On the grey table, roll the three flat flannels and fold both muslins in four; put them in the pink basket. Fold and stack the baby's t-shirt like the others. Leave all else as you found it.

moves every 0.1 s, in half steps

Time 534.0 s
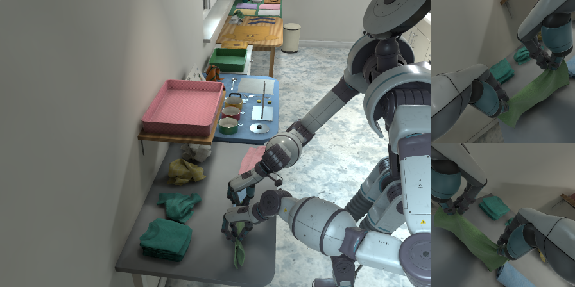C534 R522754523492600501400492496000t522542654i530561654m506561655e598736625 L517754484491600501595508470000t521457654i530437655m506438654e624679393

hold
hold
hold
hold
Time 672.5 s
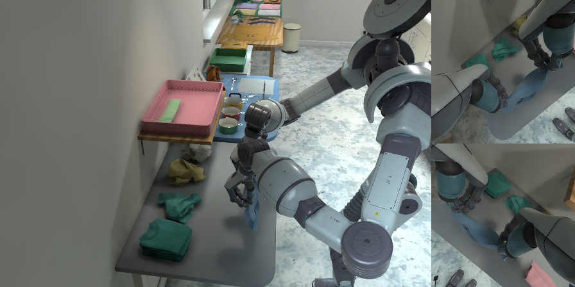C534 R535733546540592495408540496000t522546654i530566655m506563655e583718646 L529733508540591494587460470000t521446653i530429654m506437654e593684406

hold
R494502500
hold
hold
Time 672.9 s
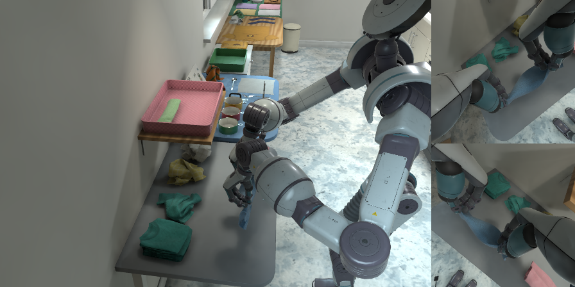C534 R534733546540591494408540496000t522546654i530567656m506563655e582717647 L528733508540591494587460470000t521446653i530429654m506437654e593684407

hold
L502500500
R500500500 L502500500
hold
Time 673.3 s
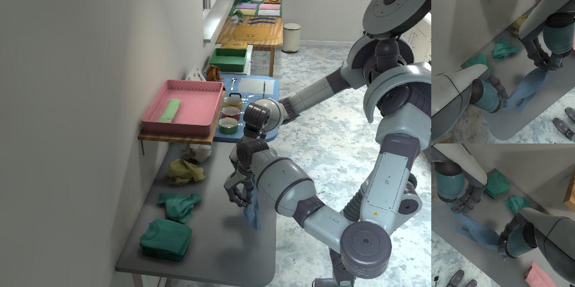C534 R534733546540591494408540496000t522546654i530567656m506563655e582717647 L528733508540591494587460470000t521446653i530429654m506437654e593684407

hold
hold
hold
hold
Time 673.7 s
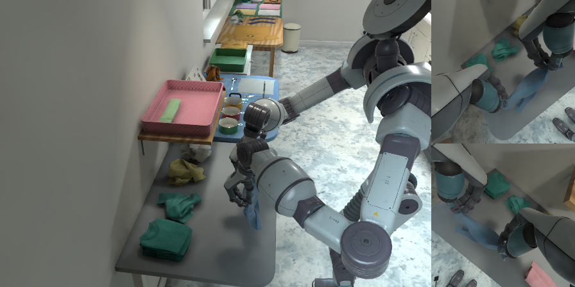C534 R534733546540591494408540496000t522546654i530567656m506563655e582717647 L529733508540591494587460470000t521446653i530429654m506437654e593684407

hold
hold
hold
hold
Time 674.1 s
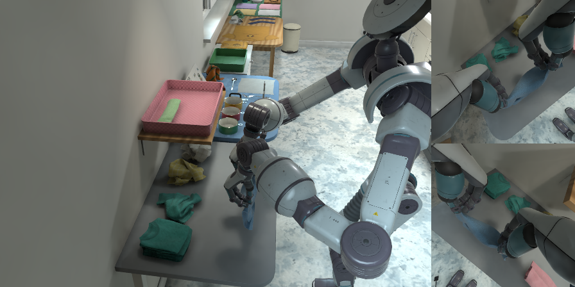C534 R534733546540591494408540496000t522546654i530567656m506563655e582717647 L529733507540591494587460470000t521446653i530429654m506437654e593684407

hold
hold
hold
hold
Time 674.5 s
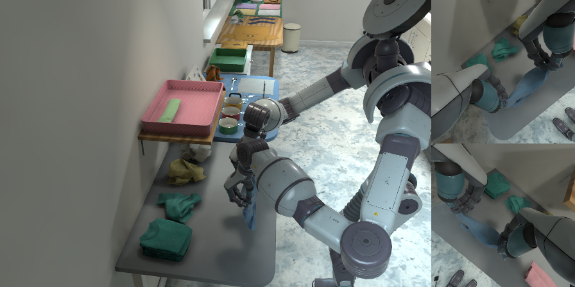C534 R534733546540591494408540496000t522546654i530567656m506563655e582717647 L528733508540591494587460470000t521446653i530429654m506437654e593684407

hold
hold
hold
hold
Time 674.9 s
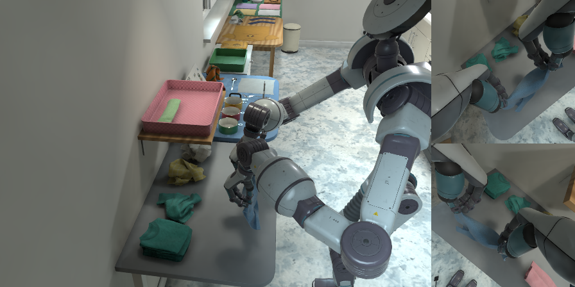C534 R534733546540591494408540496000t522546654i530567656m506563655e582717647 L529733508540591494587460470000t521446653i530429654m506437654e593684407

hold
hold
hold
hold
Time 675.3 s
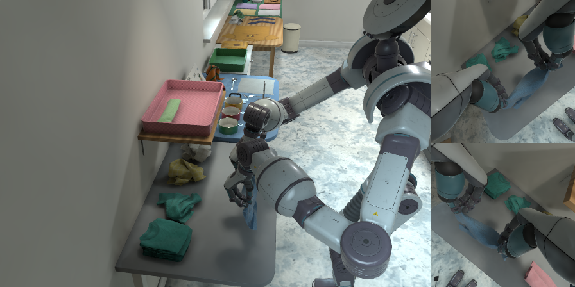C534 R534733546540591494408540496000t522546654i530567656m506563655e582717647 L529733508540591494587460470000t521446653i530429654m506437654e593684407

hold
hold
hold
hold
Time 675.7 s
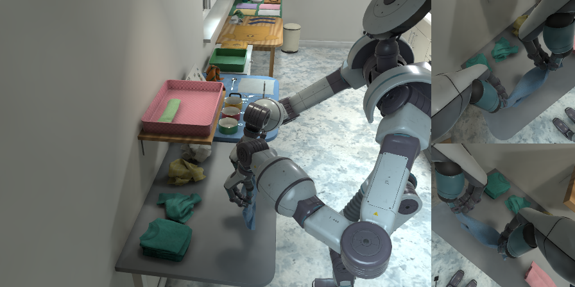C534 R534733546540591494408540496000t522546654i530567656m506563655e582717647 L529733508540591494587460470000t521446653i530429654m506437654e593684407

hold
hold
hold
hold
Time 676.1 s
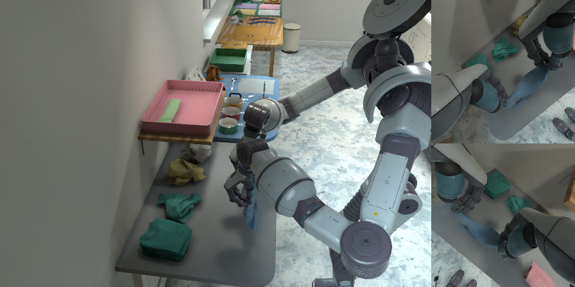C534 R534733546540591494408540496000t522546654i530567656m506563655e582717647 L529733508540591494587460470000t521446653i530429654m506437654e593684407

hold
hold
hold
hold
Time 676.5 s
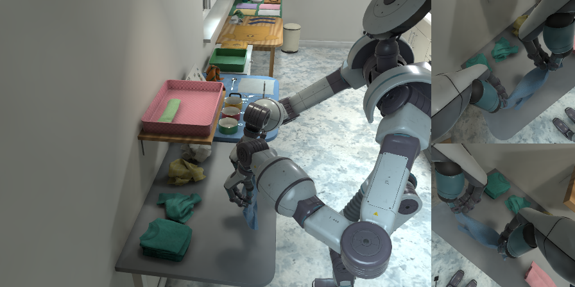C534 R534733546540591494408540496000t522546654i530567656m506563655e582717647 L529733508540591494587460470000t521446653i530429654m506437654e593684407

hold
hold
hold
hold
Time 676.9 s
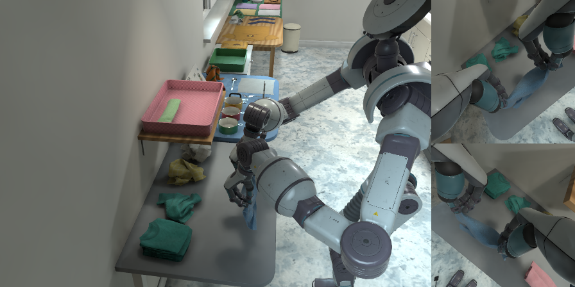C534 R534733546540591494408540496000t522546654i530567656m506563655e582717647 L529733507540591494587460470000t521446653i530429654m506437654e593684407

hold
hold
hold
hold
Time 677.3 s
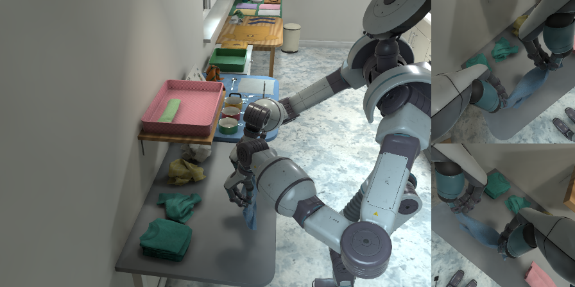C534 R534733546540591494408540496000t521546654i530567656m506563655e582717647 L529733508540591494587460470000t521446653i530429654m506437654e593684407

hold
hold
hold
hold
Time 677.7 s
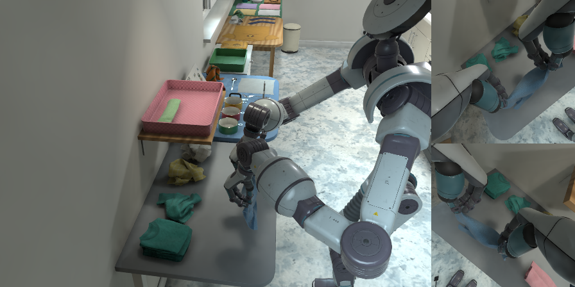C534 R534733546540591494408540496000t521546654i530567656m506563655e582717647 L529733508540591494587460470000t521446653i530429654m506437654e593684407

hold
hold
hold
hold
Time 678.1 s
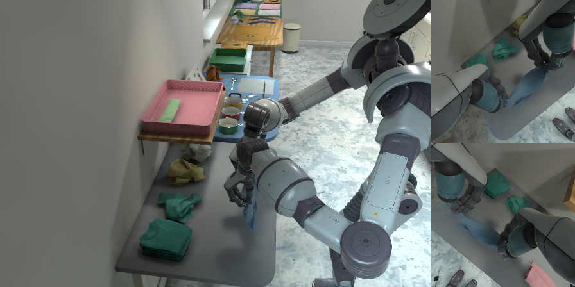C534 R534733546540591494408540496000t521546654i530567656m506563655e582717647 L529733508540591494587460470000t521446653i530429654m506437654e593684407

hold
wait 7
R478504504502500506500e487478515 L478504504500500506500
R456508507503500512500e476460528 L456510507501500512500
R443510510503500514500e478462526 L444512508501500514500
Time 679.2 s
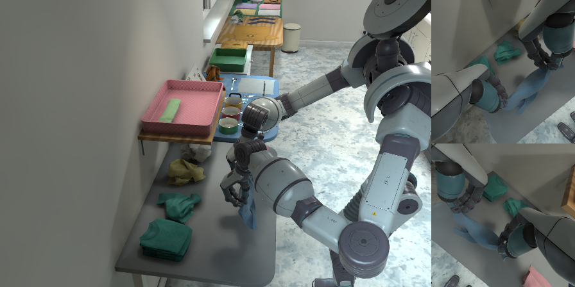C534 R528734547535593496406535496000t521546654i530567656m506564655e580713649 L523734508536593495589465470000t521446653i530429654m506437654e592685408

R443512510501500514500e489480515 L444514508503500514500
R444510508501500516500 L444510508503500516500
R446510508501500516500 L446510508503500516500
R446512508501500516500 L446512508501500516500
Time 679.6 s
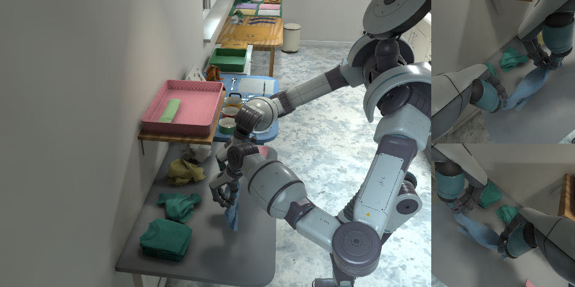C534 R517736548526597497403526496000t521547654i530567656m506564655e578709651 L511737510527596496591474469000t522446653i530429654m506437654e589688411

R451514509501500516500 L450514505501500516500
R472524506501500514500 L472524504501500516500
R498536502501500512500 L498534500503500514500
R516540497501500514500 L516540499503500514500
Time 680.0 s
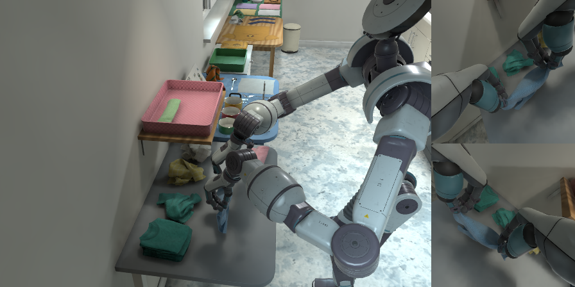C534 R512742549518598498402517496000t521547654i530567656m506564655e579710652 L506742511517598497594483469000t522446653i530429654m506437654e590691412

R518538497501500514500 L518538497503500514500
R516540497503500512500e530528504 L516540497501500512500
R516542499503500510500e532530502 L516542497501500512500
R524540496501500510500e530528504 L522540496501500510500
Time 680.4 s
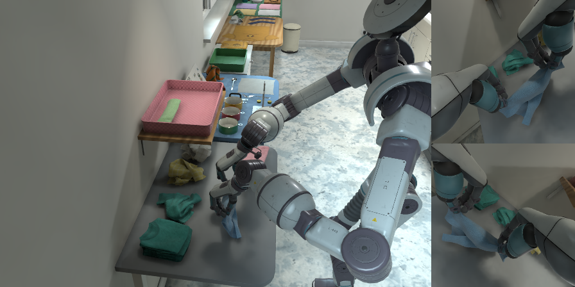C534 R515750549509600499400509497000t521547654i530567656m506564655e585716653 L509751510509600498595491469000t522446653i530429654m506437654e597692409

R532538496501500508500e529522508 L532538496
R538534495500500506500 L538534495500500506500
R538532495500500504500 L538532495500500506500
R538536493500500504500 L540536493502500506500
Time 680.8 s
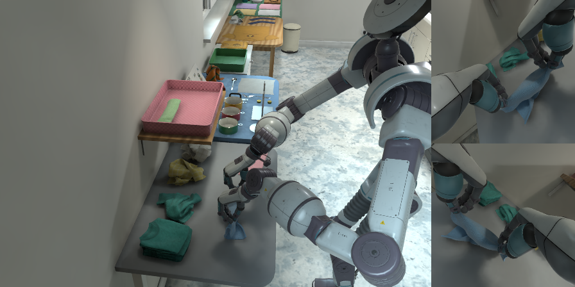C534 R522757548505600499400505497000t521547654i530567656m506564655e591720654 L516758509505600499595495469000t522446653i530429654m506437654e603693406

R538536493502500504500 L538536493
R538534493502500506500 L538536495500500504500
R538534495500500506500 L536534496500500506500
R536536496500500504500e524516506 L538534495
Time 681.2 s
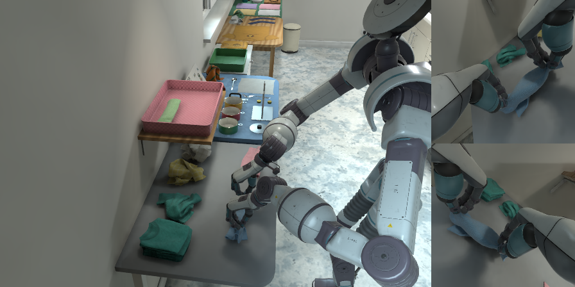C534 R529764547501600500400501497000t521547654i530567656m506564655e597724655 L524765508501600500595499469000t522446653i530429654m506437654e610693404

R538534495500500504500e522514506 L538532493500500504500
R532528496e518512503 L532528496
R528522496e518510501 L528522496
R524516496e514508499 L524516496
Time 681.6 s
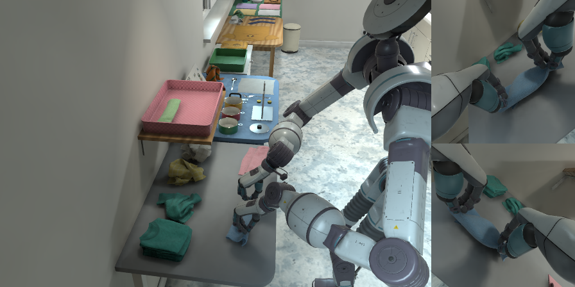C534 R536769546500600500400500497000t521547654i530567656m506564655e601727656 L530770507500600500595500469000t522446653i530429654m506437654e614693402

R524516496 L524516496
R524518496 L524518496
R522516496 L522516496
R510514499 L510514497
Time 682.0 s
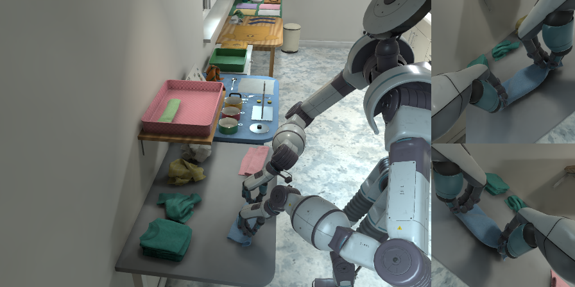C534 R540773545500600500400500497000t521547654i530567656m506564655e604729656 L535773507500600500595500469000t522446653i530429654m506437654e617693401

R498512500500500498500 L498512500500500498500
R488510503500500496500 L490512503500500496500
R486510501500500496500 L486512503
R486512503500500496500 L486512501500500496500
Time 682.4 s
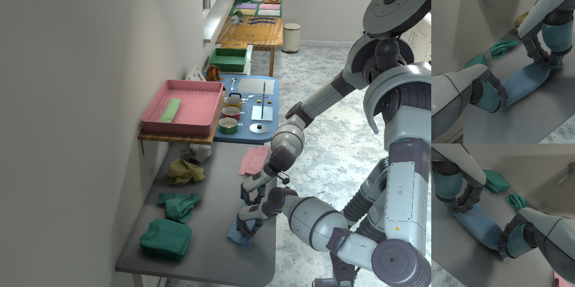C534 R538775545502600500400502497000t521547654i530567656m506564655e604729656 L533776507502600499595498469000t522446653i530429654m506437654e617694402

R488510501 L488508501
R490508503 L490506501
R490508501 L490508501
R490508503 L488510501
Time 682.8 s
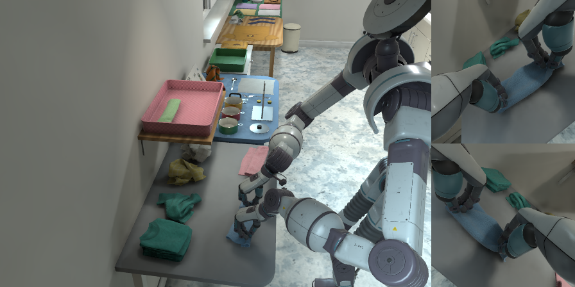C534 R536777546503600500400503497000t521547654i530567656m506564655e603729655 L531777507503600499595497469000t522446653i530429654m506437654e615696404

R488508501 L488508503
R488508503 L488508503e490502505
R488508501 L490508503
L492506501
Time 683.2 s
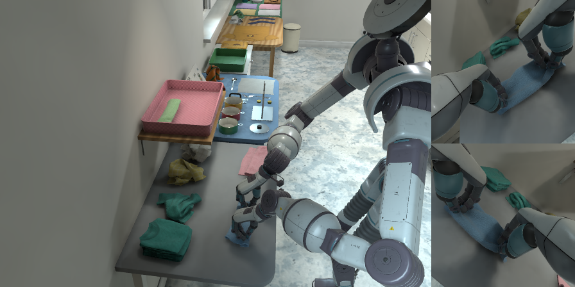C534 R534778546503600500400503497000t521547654i530567656m506564655e603729655 L528779508503600499595497469000t522446653i530429654m506437654e614697405

hold
hold
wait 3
R498502500
L498500500
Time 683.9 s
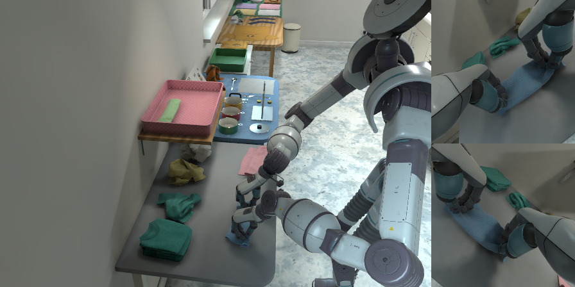C534 R534778546503600500400503497000t521547654i530567656m506564655e603729655 L528779508503600499595497469000t522446653i530429654m506437654e614697405

hold
hold
hold
R504492500500500496500e492494505 L506492500500500496500
R512482499500500494500e490494505 L512484497500500494500
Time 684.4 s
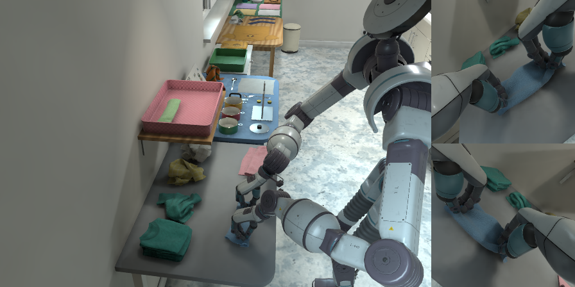C534 R534778546504600500400504497000t521547654i530567656m506564655e603729655 L529779508504600499595496469000t521446653i530429654m506437654e613697405

R514476499500500494500e492494503 L514476497500500494500
R516478497498500494500e496498500 L516478499500500494500
R514476497498500494500 L514476499498500494500
R516478497499500492500 L514478497497500492500
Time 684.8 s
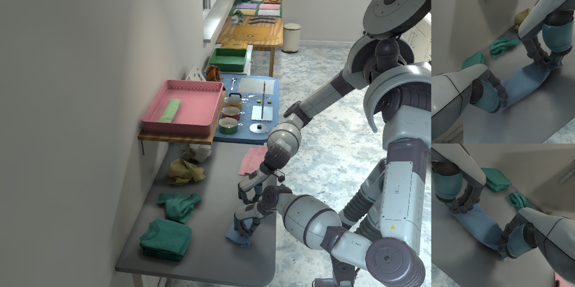C534 R537773546508600499400508497000t521547654i530567656m506564655e602728655 L532774507508600499595492469000t521446653i530429654m506437654e613694403

R512478499499500492500 L510478497499500492500
R508480497499500490500 L510480499499502490500
R508482497499500490500 L510482499499502490500
R508482497499500490500 L508482499497500490500
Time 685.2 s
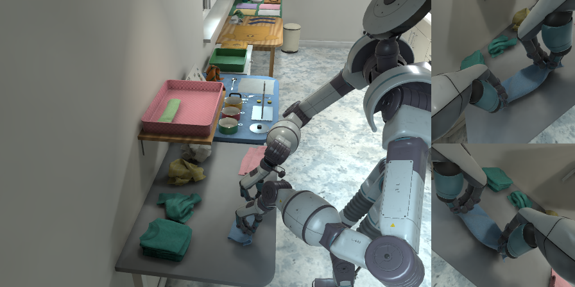C534 R540769545514599498401514497000t521547654i530567656m506564655e600727655 L534770507514599498594486469000t522446652i530429654m506437654e611691402

R508482499499500490500 L506482498497498490500
R506486500499500490500 L506486500499500488500
R502498500499500490500 L502498500499500490500
R496512500499500492500 L498512500
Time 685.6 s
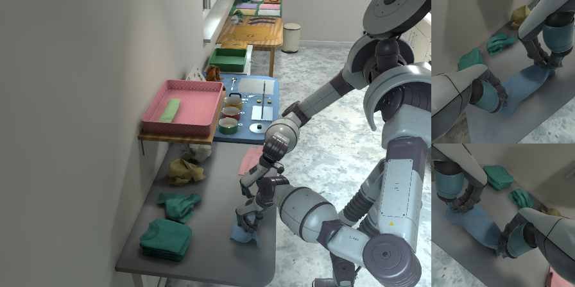C534 R541767545520598497402520496000t521547654i530567656m506564655e599727654 L536767506521598497593479469000t522446652i530429654m506437654e609690402

R494518500500500494500 L494520500500500494500
R494518500498500496500 L494518500
R496512500 L496510502
hold
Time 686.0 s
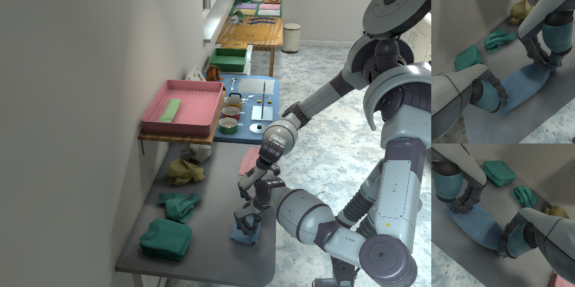C534 R540770545524597497403524496000t521547654i530567656m506564655e600727653 L535771507524597497592477469000t522446652i530429654m506437654e608692404

R500500500500500500500 L500500500500500500500
hold
R500500500
hold
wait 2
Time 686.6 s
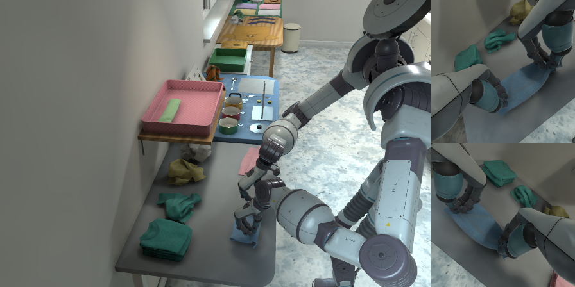C534 R540770545524597497403524496000t521547654i530567656m506564655e600727653 L535771507524597497592477469000t522446652i530429654m506437654e608692404

hold
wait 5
R494504500 L494504500
R488508503 L488508501
R486510503e492494501 L484510503
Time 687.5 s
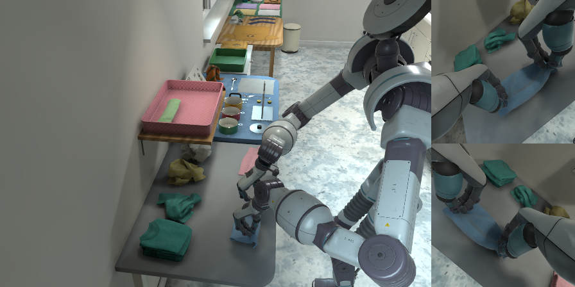C534 R539771545524597497403524496000t521547654i530567656m506564655e599727653 L533772507524597497592476469000t522446652i530429654m506437654e608693404

R486510503 L484508503
R484510501 L484510501
R486510501 L486510501
R486508501 L486510503
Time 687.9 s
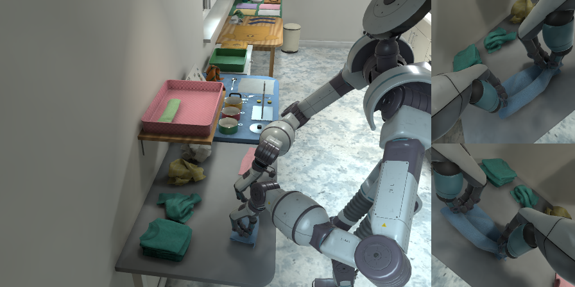C534 R536773546524597497403524496000t521547654i530567656m506564655e598727653 L530774507524597497592476469000t522446652i530429654m506437654e606695406

R486510503 L486510503
R486512503500500502500 L486512501
R486512503 L486512501500500502500
R488512503500500504500 L488512501500500504500
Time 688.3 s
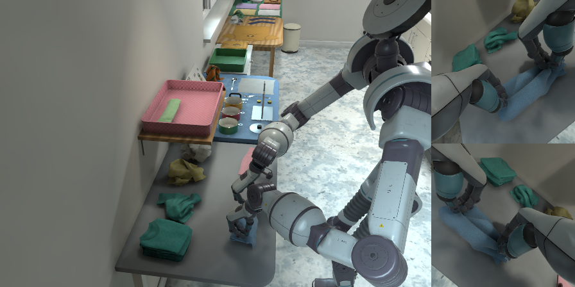C534 R533775546523597497403523496000t521547654i530567656m506564655e598727653 L527776508523597497592477469000t522446652i530429654m506437654e605697408

R486512503 L488512501
R488514501500500504500 L488514501500500504500
R488512501500500504500 L486512503500500504500
R492508503
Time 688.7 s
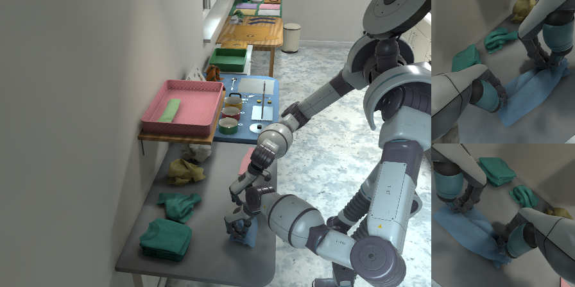C534 R530778546521598497402521496000t521547654i530567656m506564655e598727653 L525779508521598497593479469000t522445652i530431654m506437654e605699409

R496504502 Li500503499
hold
L500502500
hold
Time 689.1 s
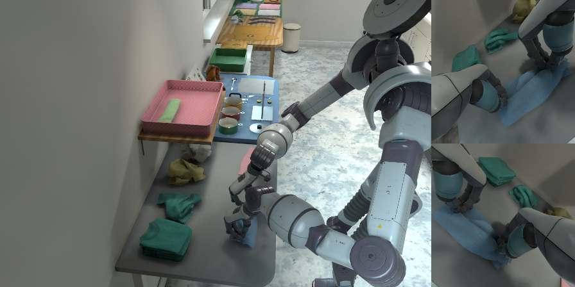C534 R530778547520598497402520496000t521547654i530567656m506564655e598727653 L525779508521598497593479469000t522445652i530431654m506437654e605699409

R500498500 L500500500
R506490500 L506490498500500502500
R512482497500500502500 L512482497
R516478497 L516476497500500502500
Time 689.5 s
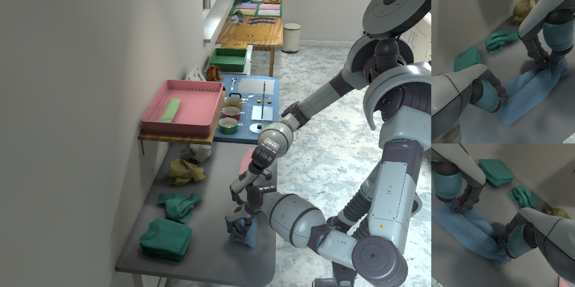C534 R532776546520598497402520496000t521547654i530567656m506564655e598727653 L526776508520598497593480469000t522445652i530431654m506437654e606698408

R518476497502500504500 L516476499500500502500
R516476499e496494504 L516476499500500502500
R516478497500500502500e496494504 L516478499500500502500
R518480497500500502500e500496504 L518480497500500502500
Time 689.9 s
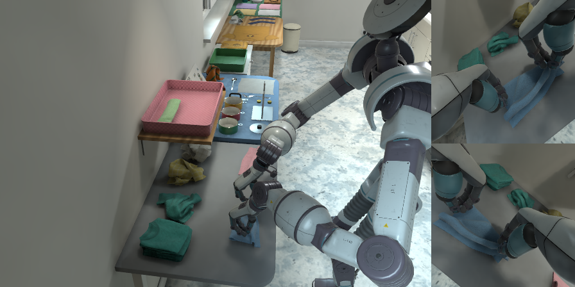C534 R535771546518598498402517497000t521547654i530567656m506564655e598726654 L529772507518598497593482469000t522445652i530430654m506437654e608695406

R524484496e504502502 L524484498500500502500
R530486496e506504502 L532488496500500500500
R538492495500500496500e508506501 L538492495500500498500
R544496493 L542496493500500496500
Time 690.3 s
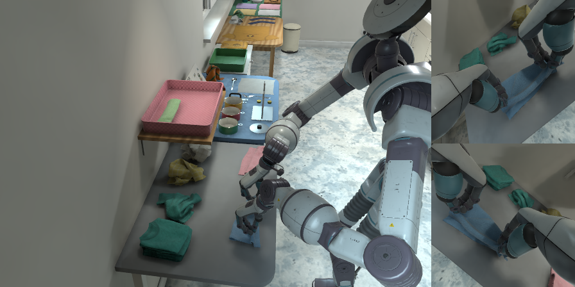C534 R541769545518598497402518496000t521547654i530567656m506564655e600727655 L536769506518598497594482469000t522445652i530430654m506437654e610692403

R546500493500500496500 L546498495500500496500t500498500i500501500
R548502493500500496500 L550502493500500494500t500501500i500500501m501500500
R548500493500500494500 L550500495t500499500i500501500
R550502493 L550502493500500494500e513474483
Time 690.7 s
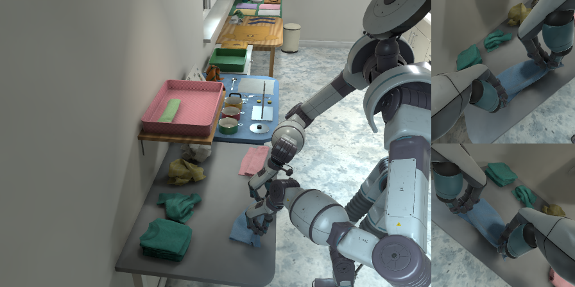C534 R551769544521598497402521497000t521547654i530567656m506564655e604730654 L546769505521598497593479470000t522446653i530430654m506436654e614688399

R548502493500500496500 L548500493m500501500
R546504493500500496500e512508499 L544502495500500496500
R542506493500500494500e510508499 L542506495500500496500
R536508494 L534508496500500496500
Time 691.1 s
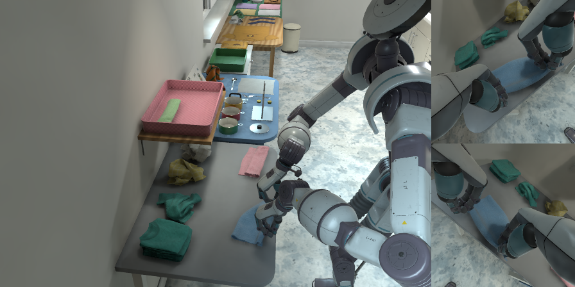C534 R561769542523597496403523496000t521547654i530567656m506564655e607731654 L555770504523597497592477470000t522446653i530430654m506436654e617684397

R528510496 L528510496
R522514498 L522514494
R518516497 L520516497
R518518497 L518518497
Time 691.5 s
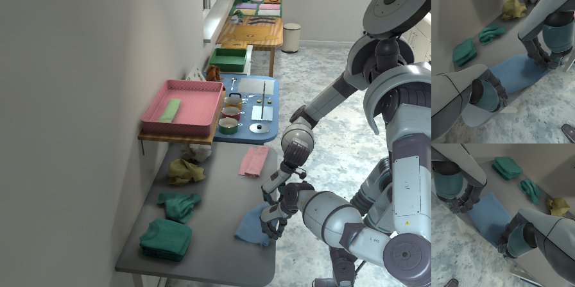C534 R565772542524597497403524496000t521547654i530567656m506564655e610733654 L560773503524597497592476470000t522446653i530430654m506436654e619682396

R518518497 L518518499
R518516499 L516518497
R518516497 L518518497
R518518497 L518518497
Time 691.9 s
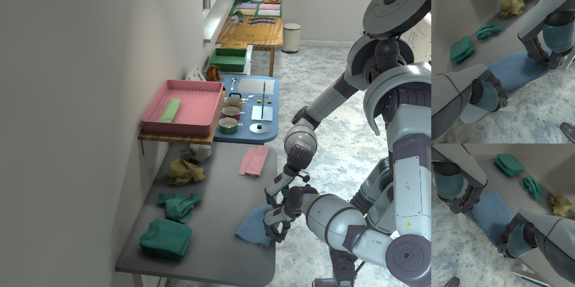C534 R569776541524597496403524496000t521547654i530567656m506564655e613735655 L563776502524597497592476470000t522446653i530430654m506436654e621683395

R516516497 L518516497
R510510499
R504504500 L504504500
hold
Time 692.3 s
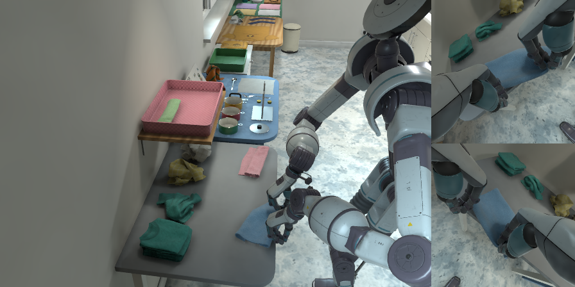C534 R570778541524597496403524496000t521547654i530567656m506564655e614735655 L565778502524597497592476470000t522446653i530430654m506436654e622683395

hold
hold
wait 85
L490494503501504508500
L482486507503508514500
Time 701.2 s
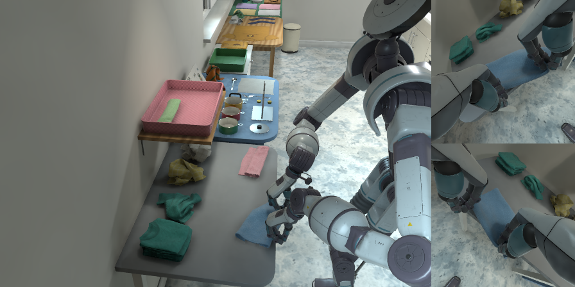C534 R570778541524597496403524496000t521547654i530567656m506564655e614735655 L564778503521598497592479468000t522446653i530430654m506436654e622683395

L477482510503510518500
L476484508503510518500
L478486507505510518500
L478486507505510516500
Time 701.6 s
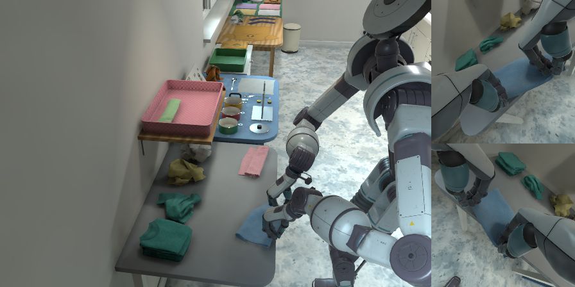C534 R570778541524597496403524496000t521547654i530567656m506564655e614735655 L558774504509600498592492461000t522446653i530430654m506436654e623681394

L472492508503506510500
L464500506
L460506507
L458508505
